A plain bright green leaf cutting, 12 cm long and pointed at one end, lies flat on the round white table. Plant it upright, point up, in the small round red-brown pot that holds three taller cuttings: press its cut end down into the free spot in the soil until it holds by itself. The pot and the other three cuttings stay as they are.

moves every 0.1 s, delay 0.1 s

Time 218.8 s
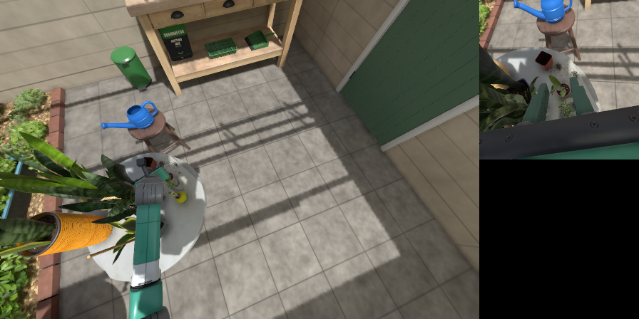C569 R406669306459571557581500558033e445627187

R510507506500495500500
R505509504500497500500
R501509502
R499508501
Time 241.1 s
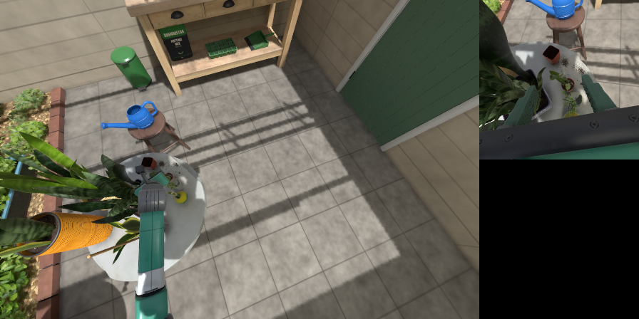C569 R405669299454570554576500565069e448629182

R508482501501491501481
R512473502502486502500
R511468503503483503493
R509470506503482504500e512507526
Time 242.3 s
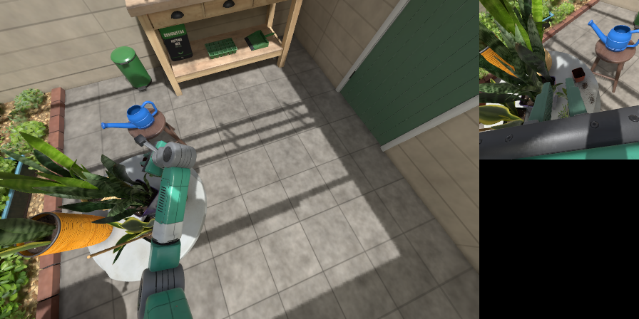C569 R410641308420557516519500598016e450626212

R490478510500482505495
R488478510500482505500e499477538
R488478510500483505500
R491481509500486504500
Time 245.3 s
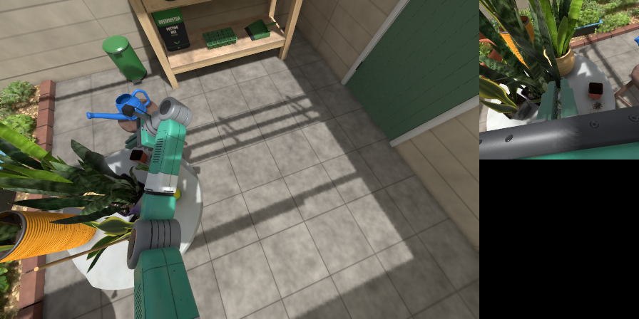C569 R403627315414547479475500597007e449608241

R500518500e500519501
R500519500e500519501
R500519500e500519501
R500519499e500519500
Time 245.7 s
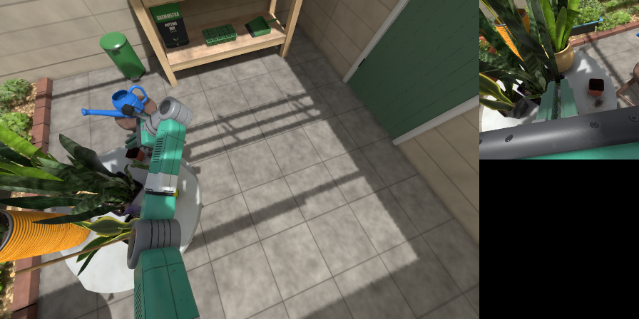C569 R403627315414547479475500597007e449609241

R500518500e500519501
R500520500e500519501
R500519500e500519501
R500518499e500518501
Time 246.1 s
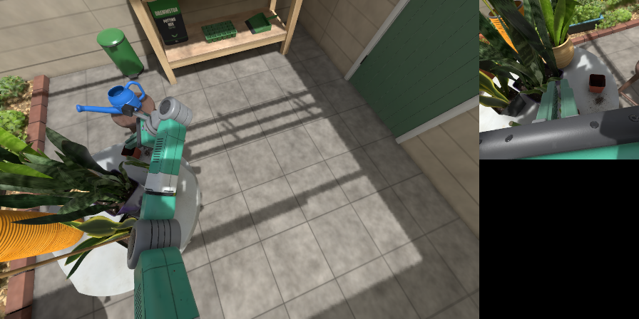C569 R403627315414547479476500597007e449608241

R500518500e500518501
R500518500e500518501
R500516500e499518501
R500512500e498517502
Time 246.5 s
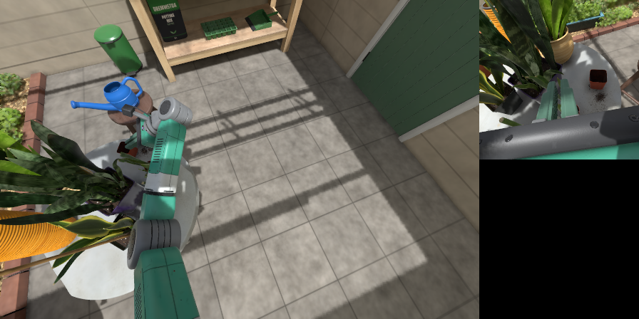C569 R403627315414547479476500597007e449608241

R500507500e499511502
hold
hold
hold
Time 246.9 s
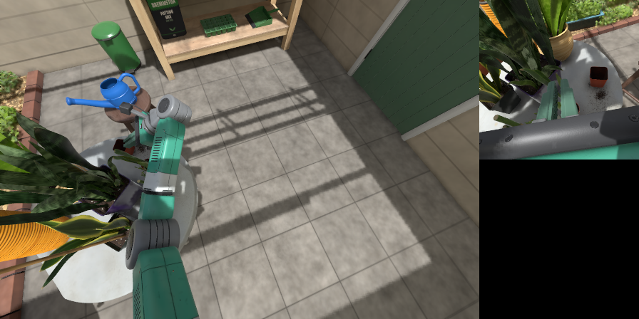C569 R403625315414547479476500597007e449607241

hold
hold
R495502499500497500500
R490504498500495500500
R485505498500492500500
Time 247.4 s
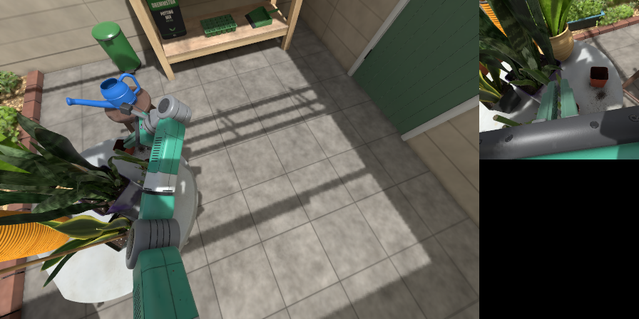C569 R403625315414547478475500597007e449607242

R483506497500491499500
R482506497499490499500
R481506496500490500500
R483507495500490500500
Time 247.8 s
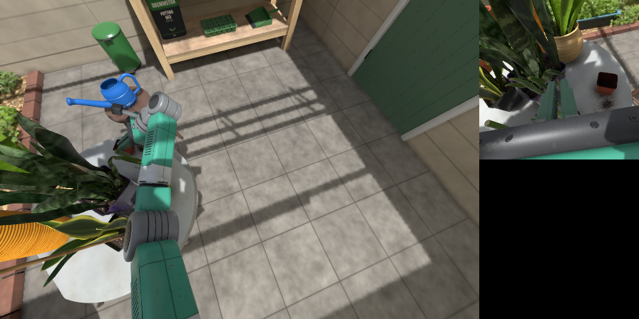C569 R395628313419547466462501592007e449602247

R484508493500491500500
R486508490500491500500
R487509487500491500500
R489509488500492500500
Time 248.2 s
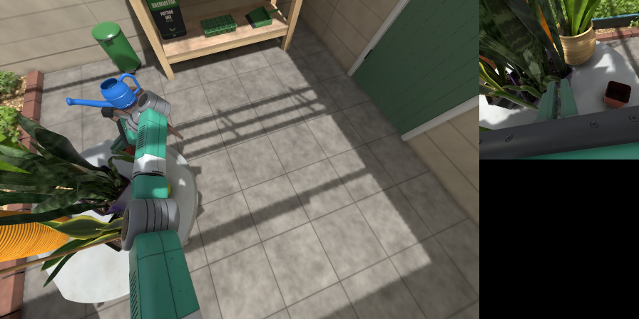C569 R389630311424547456450501587007e451596253

R492507491500494500500
R495505495
R497504496500498500500
R498503498
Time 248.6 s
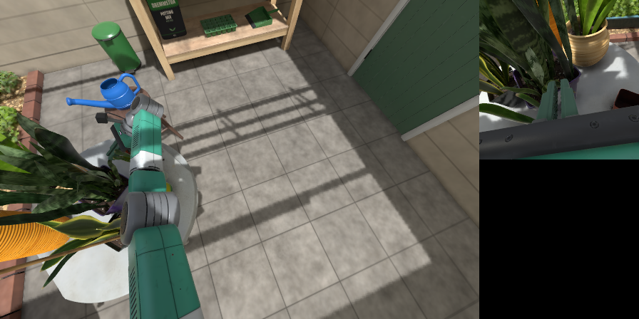C569 R384634306429547448441501581007e452592255

hold
hold
R500500499
hold
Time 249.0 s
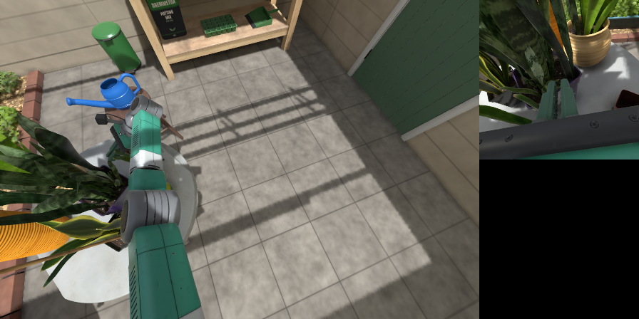C569 R384635306429547447440501580007e452591256

hold
hold
R501501501
R501502501
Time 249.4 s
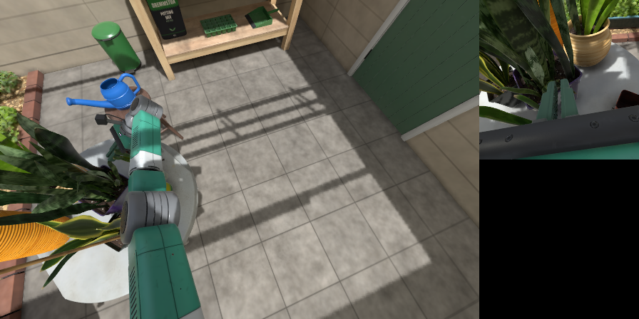C569 R384635306429547447440501580007e452592256

R501502501
R500502501
hold
hold
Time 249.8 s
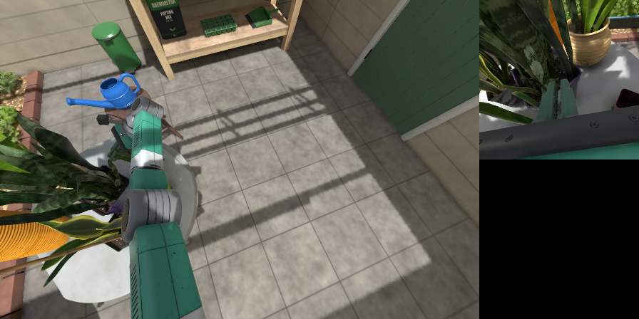C569 R384635306429547447440501580007e453591257

hold
R500502500
R500503500
R500504500
R500505499500499500500
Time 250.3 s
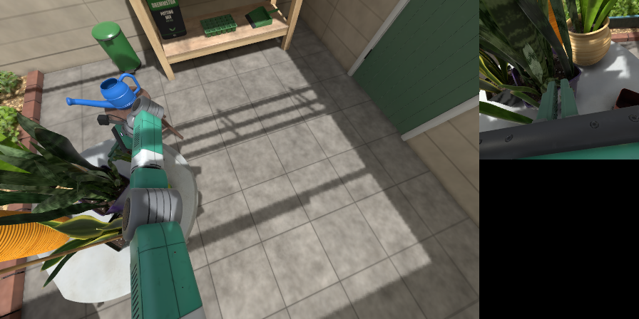C569 R384636306429547447440501580007e454591257

R501505500
R501504501
R500504500
R499503499
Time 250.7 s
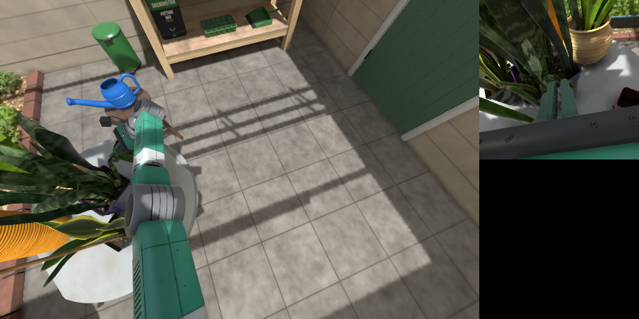C569 R384638306430547446440501580007e455590259

R499502500501499500500
R500503500
R500502500500500499500
hold
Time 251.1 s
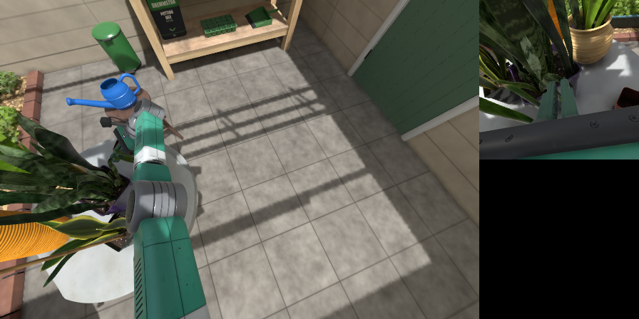C569 R384639306430547446439500579007e457588260

hold
hold
hold
R500500500
R501500501
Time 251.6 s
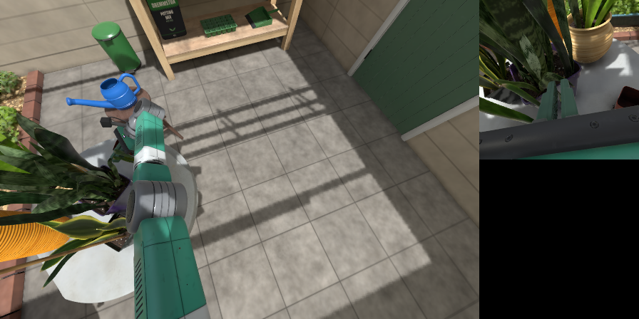C569 R384639306430547446439501579007e457588260

R501500502
R502500503
R502499503
R501499502
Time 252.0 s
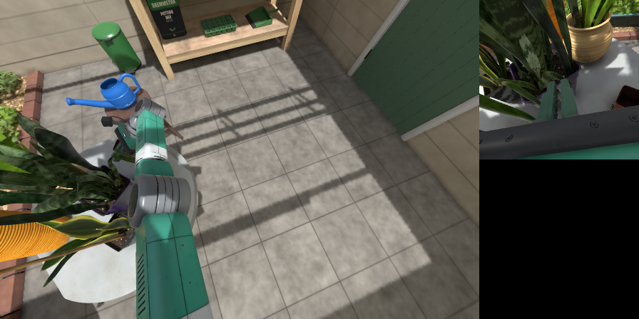C569 R385639307430547446439501579007e459586263

R501499501
R503500502
R502500501e499506496
R501499500e498509495
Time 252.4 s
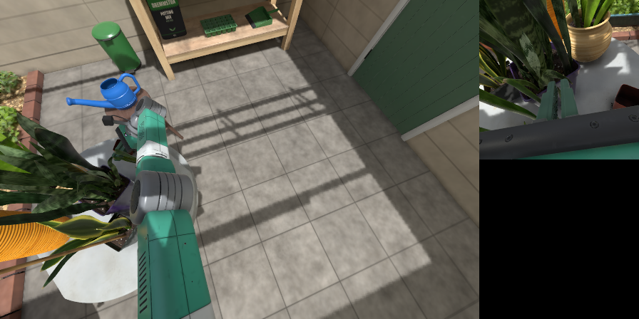C569 R385639308430547446439501580007e460584264

hold
hold
hold
hold
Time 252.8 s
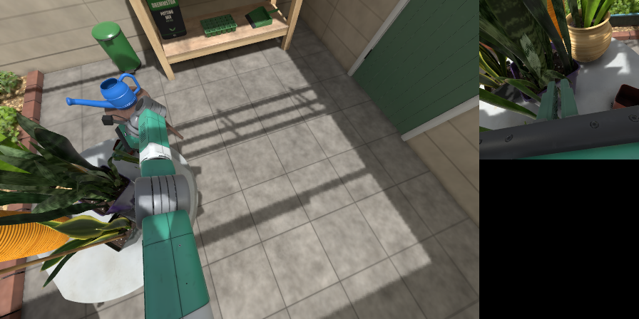C569 R385638307430547446439501579007e460586263

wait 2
R499498500
R498496501500501501500
R496494500
R496493498500502501503
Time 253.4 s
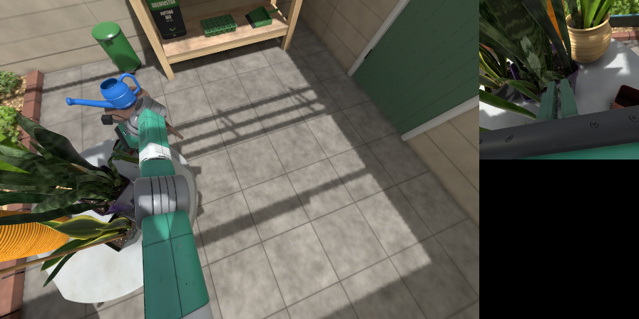C569 R385638308430547447440500580007e459587262

R496491499500503500500e485517483
R497493499500504500500e484514483
R496497501500505500500
R497500503500506499500
